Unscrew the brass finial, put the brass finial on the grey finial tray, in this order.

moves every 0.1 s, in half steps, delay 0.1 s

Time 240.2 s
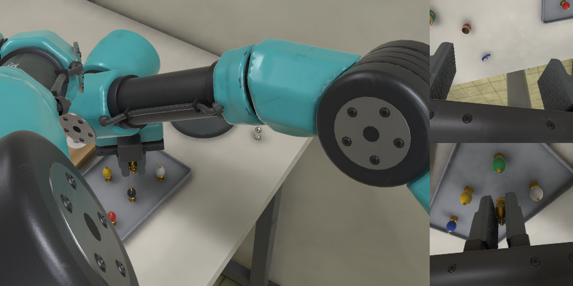C550 R471704407500600500599500514012 L442666365500600500587500550094

R500522500
R500516500
R500512500
R500506500
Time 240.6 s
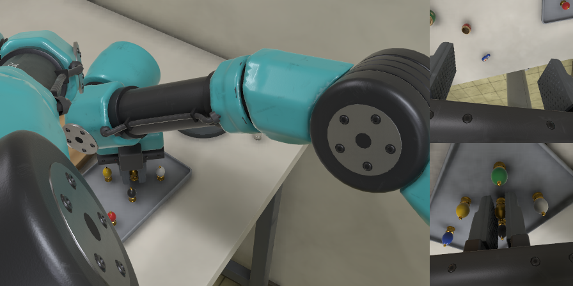C550 R471708407500600500599500514012 L442666365500600500587500550094

R500504500
hold
hold
R500502500500500500511
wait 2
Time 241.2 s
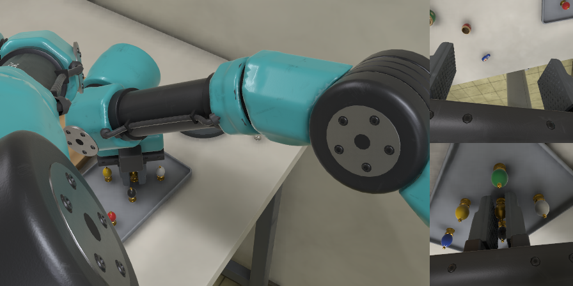C550 R471709407500600500599500514015 L442666365500600500587500550094

hold
R500492500
R500478500
R500458500
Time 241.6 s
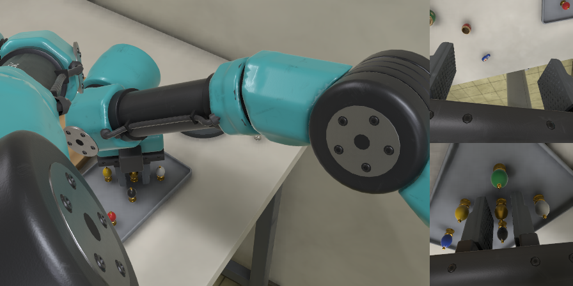C550 R471709407500600500599500514023 L442666365500600500587500550094

R500440500
R500426500
R500420500
R501432498
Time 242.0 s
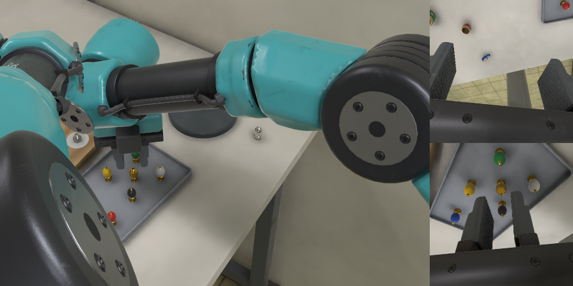C550 R471696407500600500599500514023 L442666365500600500587500550094

R500448500
R500468500
R500486500
hold
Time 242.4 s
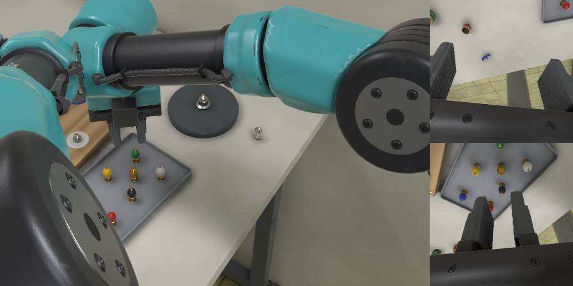C550 R471684407500600500599500514023 L442666365500600500587500550094

hold
hold
hold
hold
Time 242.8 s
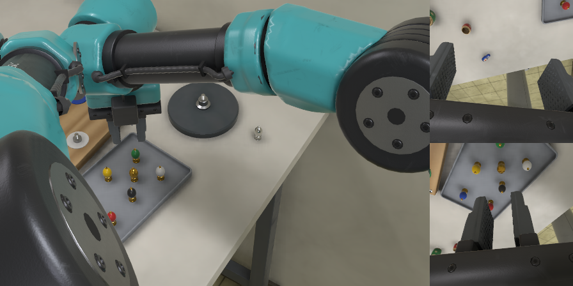C550 R471684407500600500599500514023 L442666365500600500587500550094

hold
hold
hold
hold
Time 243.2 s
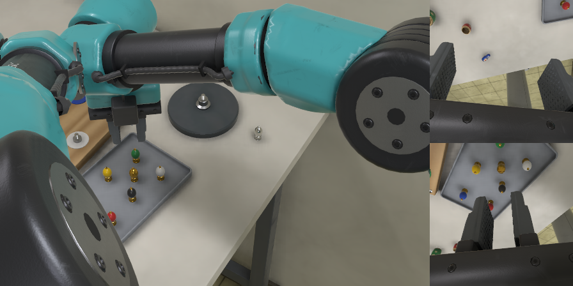C550 R471684407500600500599500514023 L442666365500600500587500550094

done
